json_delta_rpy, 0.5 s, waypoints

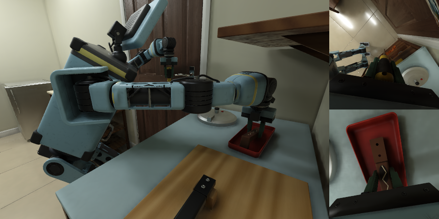R 710 -255 27, 6 4 -100, 58 -81 0, 31. L 428 253 229, -2 -1 -100, 97 -24 -2, 33. Base. Camera 248 -761 349, 13 93 -33, 99 -15 -3

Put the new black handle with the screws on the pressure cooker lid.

{"right": {"position": {"x": -0.1, "y": 0.0, "z": 0.5}, "rotation": {"roll": 0.0, "pitch": 0.0, "yaw": 0.5}, "grip": 0.49}, "left": {"position": {"x": 0.2, "y": -0.1, "z": 0.4}, "rotation": {"roll": -0.1, "pitch": -0.2, "yaw": 0.2}, "grip": 0.00}, "base": {"forward": 0.0, "left": -0.1, "turn_left": 0.0}}
